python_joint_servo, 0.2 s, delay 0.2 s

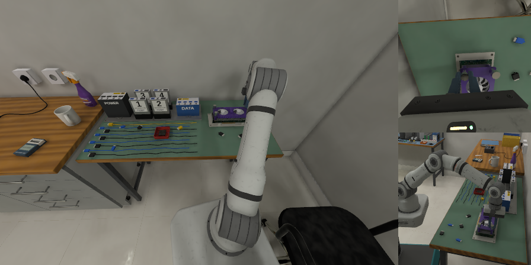R joints 31 42 66 0 71 -111, 630 -336 95, 0 0 -100, -98 17 0, 17. Torso joints 408. Camera 1 131 590, 67 -17 -72, -24 -97 0
arm.servo_j([0.533, 0.740, 1.151, -0.002, 1.247, -1.929])
arm.gripper.move(0.017)
torso.move(0.408)

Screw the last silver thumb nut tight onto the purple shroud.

arm.servo_j([0.532, 0.742, 1.147, -0.004, 1.251, -1.049])
arm.gripper.move(0.000)
